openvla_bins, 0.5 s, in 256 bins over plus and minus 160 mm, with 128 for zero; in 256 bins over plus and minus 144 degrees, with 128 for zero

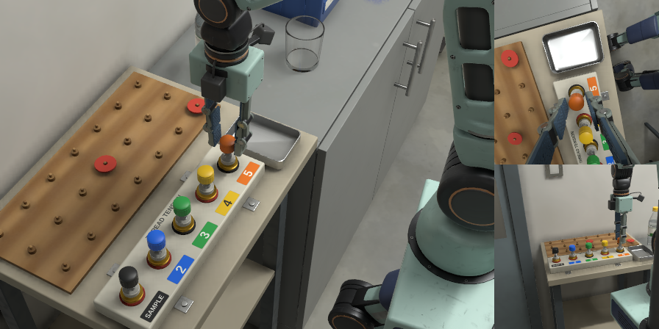R -32 -44 1177, -1 65 76, 89 36 -29, 35. Camera 961, 1 -65 -76

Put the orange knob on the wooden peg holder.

128 128 128 127 162 167 64
